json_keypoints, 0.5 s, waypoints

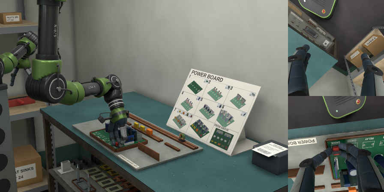R 332 -239 40, 1 4 -100, 27 96 4, 15, tips 0 -17 145, 12 15 146, -12 16 146. L 324 412 175, 0 0 -100, -35 94 0, 126, tips 0 75 145, 12 -74 147, -12 -74 147. Base. Camera -685 -1256 654, 73 63 -28, 65 -76 0
{"right": {"points": [330.6, -243.9, 159.9, 327.3, -256.2, 39.3, 336.7, -222.5, 40.7], "thumb": [0.0, -16.9, 144.6], "index": [11.5, 14.8, 146.0], "middle": [-11.5, 15.5, 146.1]}, "left": {"points": [323.5, 411.5, 295.0, 298.5, 480.3, 175.0, 348.9, 343.1, 174.9], "thumb": [0.0, 75.2, 145.4], "index": [11.5, -74.1, 146.5], "middle": [-11.5, -74.1, 146.5]}, "base": [0.0, 0.0, 0.000]}

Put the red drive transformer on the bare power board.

{"right": {"points": [330.3, -243.8, 159.5, 325.9, -260.2, 38.7, 337.4, -218.6, 40.4], "thumb": [0.0, -22.2, 145.2], "index": [11.5, 18.0, 146.1], "middle": [-11.5, 18.7, 146.1]}, "left": {"points": [323.4, 411.5, 295.2, 298.4, 480.2, 175.2, 348.8, 343.1, 175.1]}}
